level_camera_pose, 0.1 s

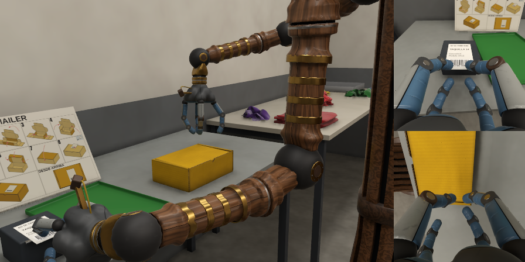R 2 320 1387, -2 99 -16, -9 16 98, 27, tips 0 -23 179, 23 0 179, 0 23 179, -81 0 179. L -307 394 696, -72 34 61, 27 -67 69, 44, tips 0 32 179, 32 0 179, 0 -32 179, -31 0 179. Base. Camera 1255, -1 23 97, 100 2 0
R501580597498599484491516598027t500500500i500500500m500500500r500500500 L423598424428534561527433569044t500500500i500500500m500500500r500500500 B500500500

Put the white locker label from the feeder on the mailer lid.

Ri501500500m500501500r512500500 L419599427428534560527433570044i500500499
